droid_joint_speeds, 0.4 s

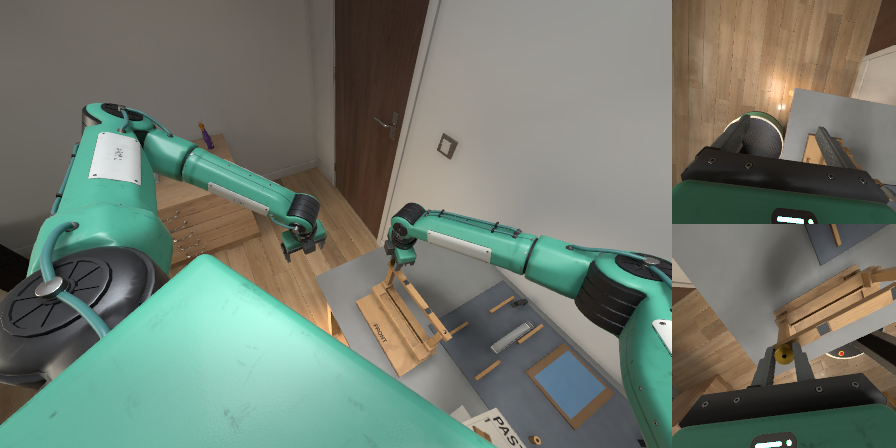R joints 77 0 -109 74 80 -69 -52, 560 97 261, 2 -1 -100, -76 -65 0, 26. L joints 88 65 -122 127 -121 71 130, 417 342 312, 8 15 -98, 86 -51 -1, 97. Torso joints 906. Base. Head 32 50. Camera 122 44 933, 54 34 -77, 53 -85 0

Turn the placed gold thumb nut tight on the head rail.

[-0.05, 0.02, 0.07, 0.02, -0.10, -0.06, 1.98, 0.79, 0.00, 0.00, 0.00, 0.00, 0.00, 0.00, 0.00, 0.12, -0.001, 0.000, 0.000, 0.000, 0.00, 0.00]
